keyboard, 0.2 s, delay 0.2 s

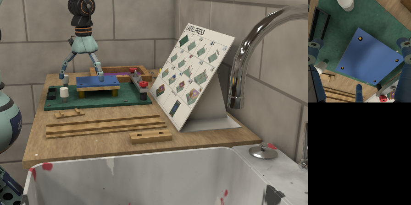R -247 311 1299, 2 100 2, 97 -3 24, 142, tips 0 -91 140, 82 45 139, -82 45 139. Base. Camera 391, 0 30 95, 100 -1 0

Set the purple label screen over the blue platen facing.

> d2 f5 w49 q12
